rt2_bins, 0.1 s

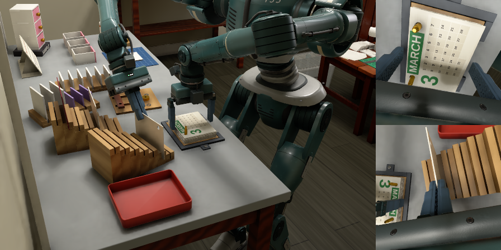R 482 -82 915, 7 56 -83, 99 -13 0, 1. L 316 -53 838, 0 0 -100, -91 40 0, 110. Base. Camera 1125 682 1464, -63 -59 -51, -68 73 0

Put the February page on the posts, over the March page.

0 128 128 133 128 128 128 254 128 128 136 128 128 128 0 128 128 128
